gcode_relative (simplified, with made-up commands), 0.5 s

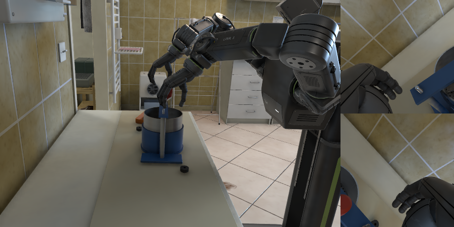R 551 -71 1038, 0 -5 -100, 99 14 -1, 39, tips 13 13 104, 18 65 105, 3 66 105, -11 66 102, -23 67 92. L 509 167 1025, 1 -4 -100, -99 -10 0, 40, tips 13 -13 104, 18 -66 105, 4 -65 105, -11 -66 102, -23 -68 91. Base. Camera 538 997 1275, -3 -95 -32, -100 1 4

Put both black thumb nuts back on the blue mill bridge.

T1 G91 G1 X39.9 Y-21.7 Z-74.7 A1.3 B0.1 C18.0 S39.8
T2 G91 G1 X-25.1 Y23.0 Z-97.5 A1.0 B0.5 C4.9 S39.9
